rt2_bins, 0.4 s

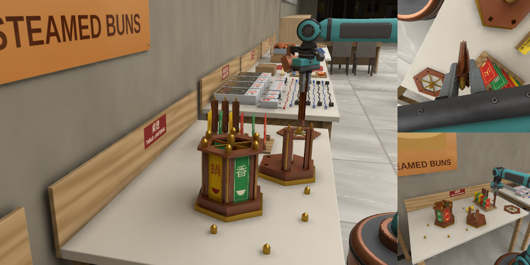R 533 17 288, 0 -1 -100, 60 80 -1, 17. Camera 417 1602 580, 32 -90 -29, -94 -33 0

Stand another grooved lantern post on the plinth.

0 105 205 118 128 128 78 255
